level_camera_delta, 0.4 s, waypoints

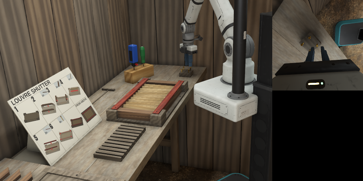R 271 685 2148, 0 100 0, 53 0 -85, 22. Base. Camera 769, -3 36 93, 100 7 0

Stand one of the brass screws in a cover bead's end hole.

R500531502500500500496 B500500500
